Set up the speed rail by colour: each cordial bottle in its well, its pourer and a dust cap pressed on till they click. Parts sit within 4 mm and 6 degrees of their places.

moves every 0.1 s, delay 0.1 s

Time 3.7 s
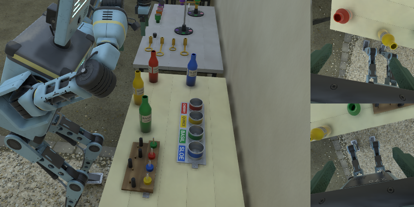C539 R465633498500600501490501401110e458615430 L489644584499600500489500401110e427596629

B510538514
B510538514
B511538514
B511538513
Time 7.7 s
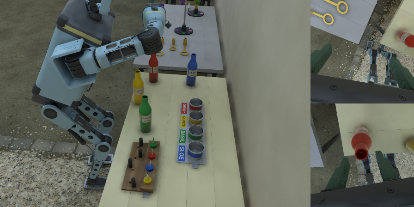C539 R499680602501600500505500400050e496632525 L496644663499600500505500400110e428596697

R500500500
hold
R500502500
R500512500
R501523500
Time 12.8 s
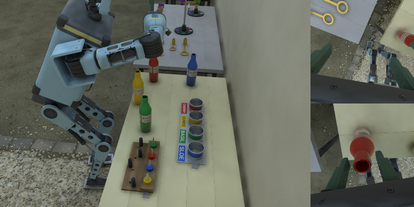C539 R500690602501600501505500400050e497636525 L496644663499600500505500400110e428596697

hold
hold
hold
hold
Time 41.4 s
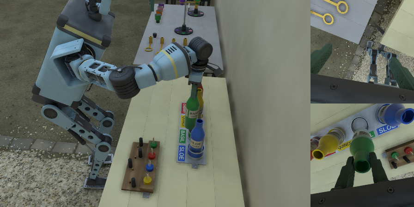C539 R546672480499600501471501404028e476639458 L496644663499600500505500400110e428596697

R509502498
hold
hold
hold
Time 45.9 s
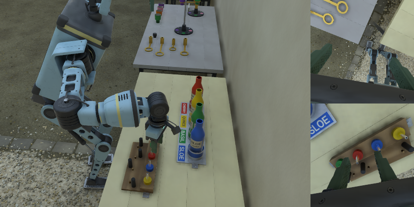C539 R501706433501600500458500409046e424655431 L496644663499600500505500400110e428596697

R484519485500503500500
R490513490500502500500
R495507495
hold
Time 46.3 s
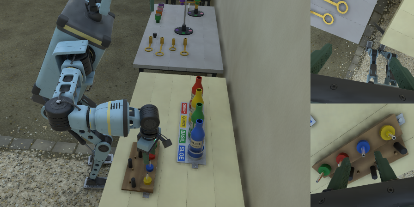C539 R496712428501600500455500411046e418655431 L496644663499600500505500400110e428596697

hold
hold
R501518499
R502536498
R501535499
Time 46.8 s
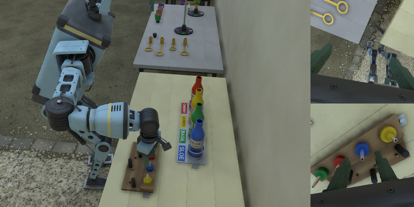C539 R496718428500600500455500411046e419655431 L496644663499600500505500400110e428596697

R500524499
R500512500
hold
R500500500
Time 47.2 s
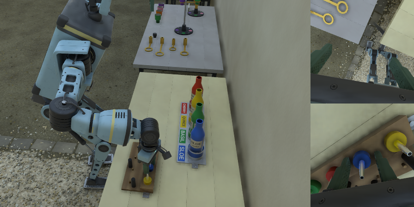C539 R496727428501600500455500411046e421656431 L496644663499600500505500400110e428596697

R499500500500501500460
R500500500500501500460
R500500500500500500460
R500500500500499500469
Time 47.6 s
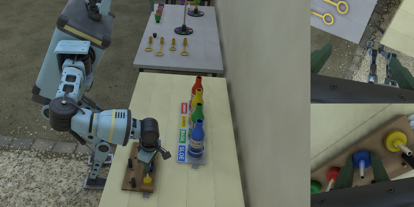C539 R496727428501600500454500411030e421656431 L496644663499600500505500400110e428596697

hold
hold
R500488500
R502474501
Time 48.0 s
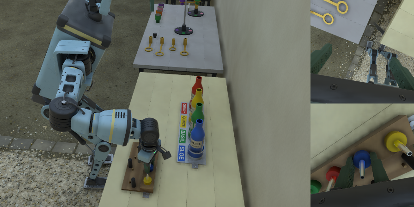C539 R496725428501600500455500411030e420656431 L496644663499600500505500400110e428596697

R508465504
R515462507
R522461511
R526461513
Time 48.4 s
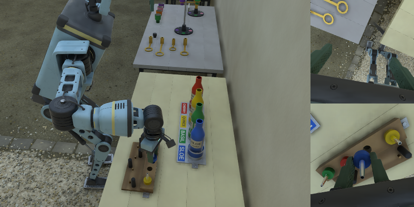C539 R502708431501600500455500411030e425654431 L496644663499600500505500400110e428596697

R528461514
R529462514e532490507 Le501500500
R530464515
R532463516
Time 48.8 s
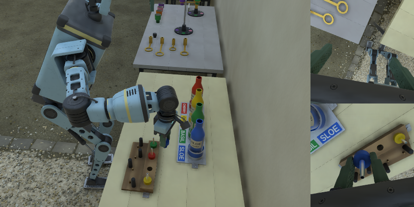C539 R515691437501600500455501411030e439651434 L496644663499600500505500400110e428596697

R533466517
R534468517
R536472518
R538476519499501500500
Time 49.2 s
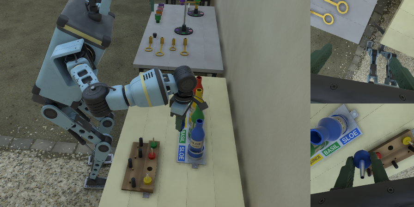C539 R530677444500600501455501411030e456644441 L496644663499600500505500400110e428596697

R537483518
R533490517
R525497512
R517501508
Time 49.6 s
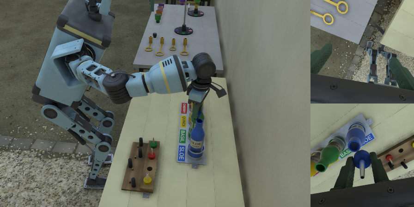C539 R544672452500600500454500411030e470640452 L496644663499600500505500400110e428596697

R508502504
R502501501
hold
hold
R500507500
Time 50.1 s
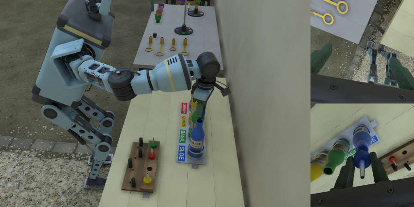C539 R546673453500600500454500411030e472640454 L496644663499600500505500400110e428596697

R499514500
R499517499
R499517499
R500516500
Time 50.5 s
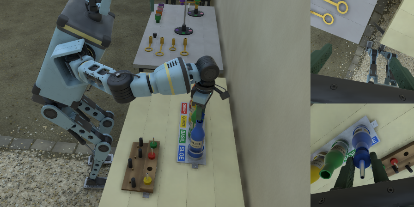C539 R546679452500600500454500411030e471643452 L496644663499600500505500400110e428596697

R500515500
R500512500
R500514500
Re497501497
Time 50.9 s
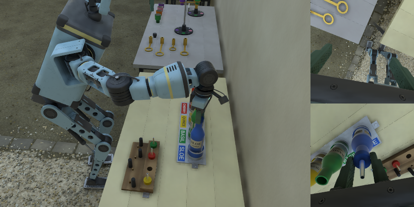C539 R546682453501600500454500411030e471644451 L496644663499600500505500400110e428596697

hold
hold
hold
R500518498
R500521498
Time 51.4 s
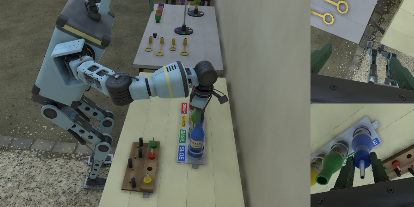C539 R546682453502600500454500411030e470644451 L496644663499600500505500400110e428596697

R500521499
hold
hold
R500511499
R500502499501500502516
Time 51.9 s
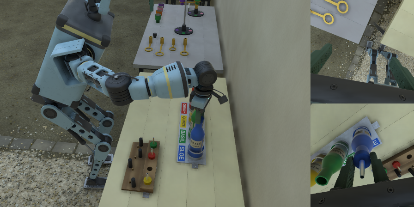C539 R546682453502600499454500411030e470644451 L496644663499600500505500400110e428597697

R500500499
hold
hold
hold
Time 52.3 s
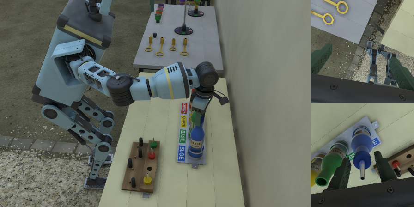C539 R546682453500600500454500411046e471644452 L496644663499600500505500400110e428596697

hold
hold
hold
R500488500
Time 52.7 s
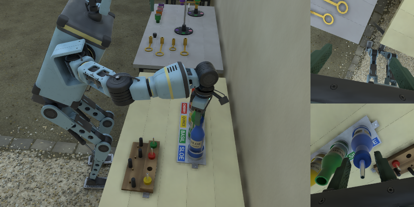C539 R546682453500600500454500411046e471644452 L496644663499600500505500400110e428596697

R500476500
R500467500
R498465501
R487478502
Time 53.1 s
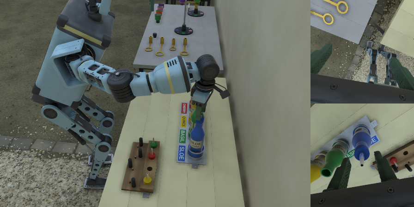C539 R546673452500600500454501411046e472640453 L496644663499600500505500400110e428596697

R474496504
R467517504e467511472
R465532505
R465540505
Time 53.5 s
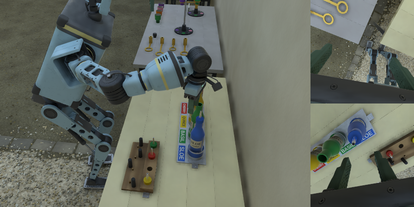C539 R534672454501600500454500411046e460642444 L496644663499600500505500400110e428596697

R466541505
R466541505
R466541505
R466540505
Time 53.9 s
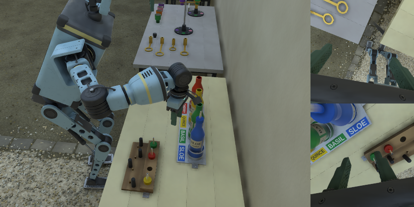C539 R519690457501600500454500411046e444650436 L496644663499600500505500400110e428596697

R466540505
R469536505
R472531505
R478524503
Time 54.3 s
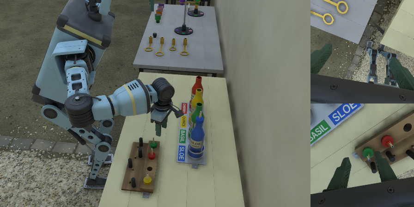C539 R505706459501600500454500411046e432654432 L496644663499600500505500400110e428596697

R485516502
R493507501
hold
R500500500
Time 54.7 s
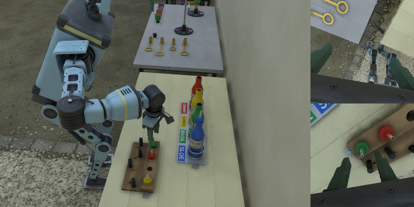C539 R500712460500600500454500411046e428655431 L496644663499600500505500400110e428596697

R500500500500499500500
hold
hold
R501519499
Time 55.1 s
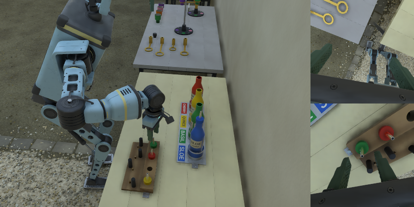C539 R500712460501600500455500411046e428655431 L496644663499600500505500400110e428596697

R501536499
R500535500
R500525500
R500513500
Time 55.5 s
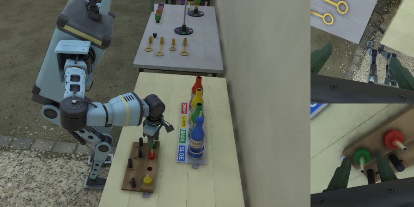C539 R500726459500600500455500411046e430656432 L496644663499600500505500400110e428596697

hold
hold
R500500500500500500460
R500500500500500500460
R500500500500500500460
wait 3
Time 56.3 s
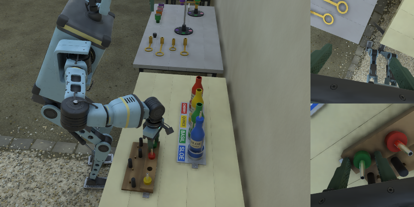C539 R500727460500600500455500411043e430656432 L496644663499600500505500400110e428596697

R500500500500500500464
hold
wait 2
R500487500
R501474500
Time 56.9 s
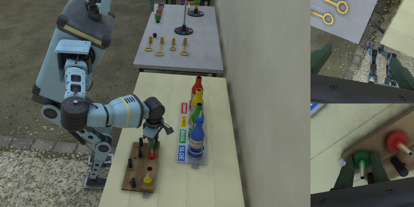C539 R500726460500600500455500411030e430656432 L496644663499600500505500400110e428596697

R507466503
R514463506
R521461508
R526461510e527491506 Le500500500
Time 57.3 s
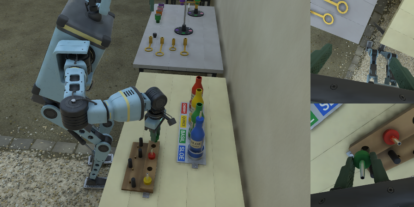C539 R504711461501600500455500411030e434654433 L496644663499600500505500400110e428596697

R528462511e530488508
R529462511
R529464512
R531465512
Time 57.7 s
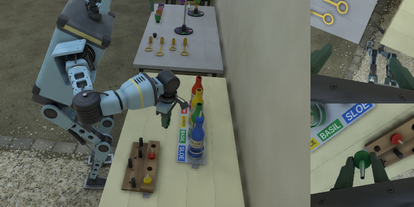C539 R515696465500600500455500411030e444651436 L496644663499600500505500400110e428596697

R532467512
R534468513
R536471515
R537475515e533483527
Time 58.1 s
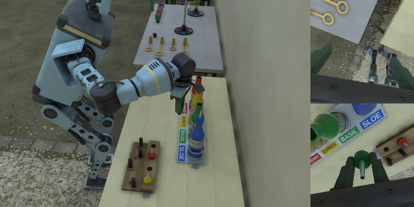C539 R529681471500600500455500411030e460645443 L496644663499600500505500400110e428596697

R536483514e531484528
R533490513
R525497510
R517502507
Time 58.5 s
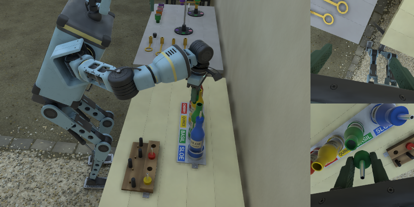C539 R546672478500600500455500411030e476638458 L496644663499600500505500400110e428596697

R509502503
hold
hold
hold
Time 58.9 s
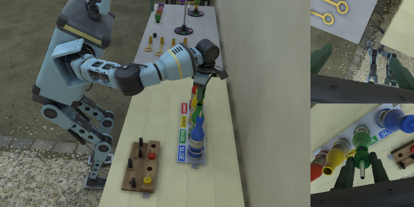C539 R549673479500600500455500411030e478638460 L496644663499600500505500400110e428596697

R500507500
R500514500
R499516500
R499514500
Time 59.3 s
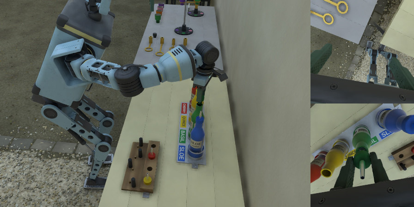C539 R549677479500600500455500411030e477641459 L496644663499600500505500400110e428596697

R500513500
R500514500
R500514500
R500515500
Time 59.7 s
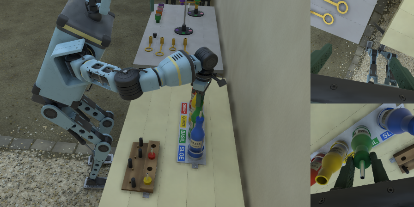C539 R549682479501600500455501411030e477643458 L496644663499600500505500400110e428596697

R500519500
R500522500
R500522499
hold
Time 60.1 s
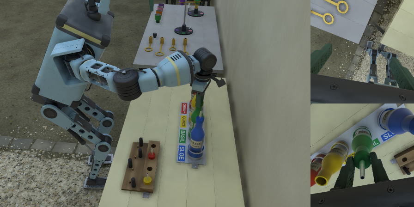C539 R549682479502600500455501411030e476643457 L496644663500600500505500400110e428596697

R500522499500500502500
hold
R500520499
R500511499
R500502500500500502516
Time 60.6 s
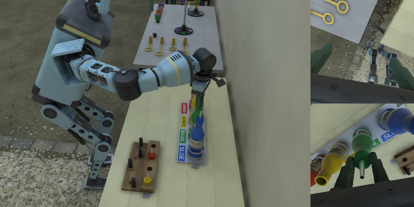C539 R549682479502600500455501411030e476643457 L496644663499600500505500400110e428596698

R500500500
hold
hold
hold
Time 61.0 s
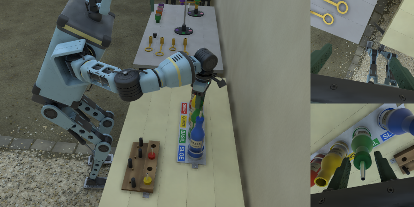C539 R549682479501600500455500411046e477643458 L496644663499600500505500400110e428596697

hold
hold
R500488500
R500476500
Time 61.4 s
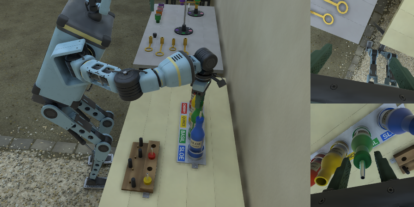C539 R549681479500600500455500411046e477642458 L496644663499600500505500400110e428596697

R500466500
R499464498
R490470488500501500500
R480480476500502500500
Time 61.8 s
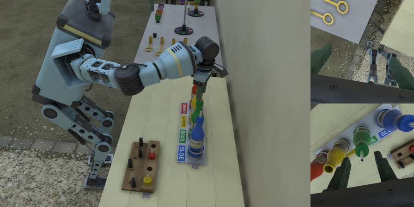C539 R549668479501600500455500411046e478637460 L496644663499600500505500400110e428596697

R473494466500503500500
R469507462500503501500e470506471
R468515461500502501500e465511470
R469518462500502500500e464513472
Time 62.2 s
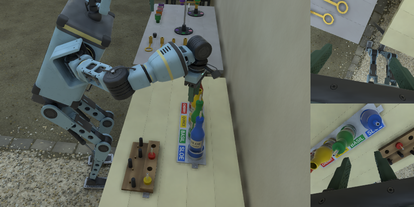C539 R536666463500600500451500413046e463639447 L496644663499600500505500400110e428596697

R470521463500502500500
R470523464500502501500
R471525464500502501500
R472525465500502500500
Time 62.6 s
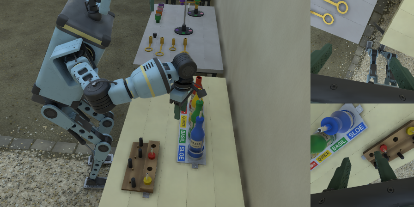C539 R523675447500600500448500414046e448645437 L496644663499600500505500400110e428596698

R472527466500502500500
R472528466500503500500
R473530466500503500500
R473531468500502500500
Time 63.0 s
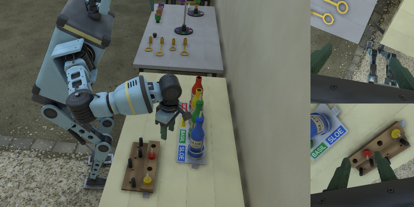C539 R510687431501600500445500417046e433651432 L496644663499600500505500400110e428596698

R474532469500502500500
R475533470500502500500
R478533473500502500500
R481531477500502500500e485506500
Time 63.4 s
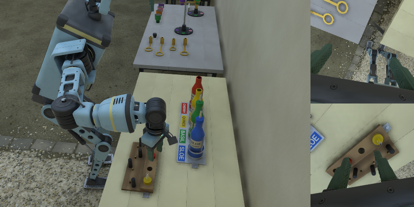C539 R499702418501600500442500418046e422654431 L496644663499600500505500400110e428596698

R488524485500502500500e491505500
R493517492500502500500e495503501
R497509496500502500500e498501501
Re500501500
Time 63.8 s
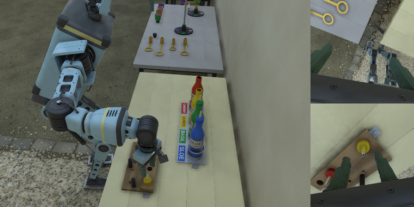C539 R494711412501600500440500420046e419656431 L496644663499600500505500400110e428597697

hold
hold
R500519501
R500536500
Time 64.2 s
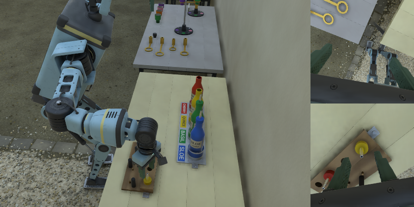C539 R494713412501600500439501420046e419656431 L496644663499600500505500400110e428597697

R500535499
R500525500
R500513500
hold
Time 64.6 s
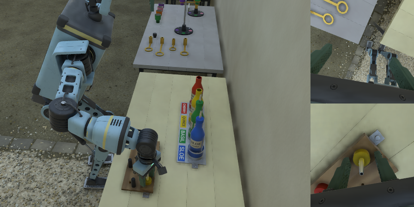C539 R494727412500600500439500420046e421656431 L496644663499600500505500400110e428597697

hold
R500499501500500500460
R500500500500500500460
R500500500500500500461
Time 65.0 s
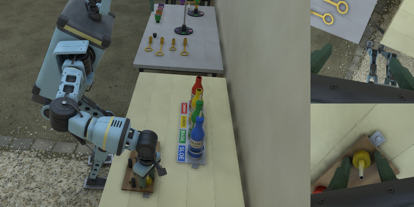C539 R494727412500600500440500420032e421656431 L496644663499600500505500400110e428597697

hold
hold
hold
R500488500
R501475502
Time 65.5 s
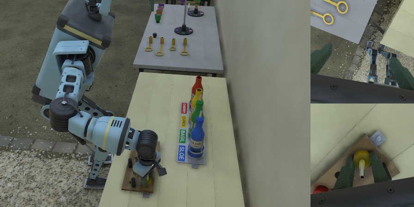C539 R494726412500600500440500420030e420656431 L496644663499600500505500400110e428597697

R503469513
R506468525
R510468534
R512470538
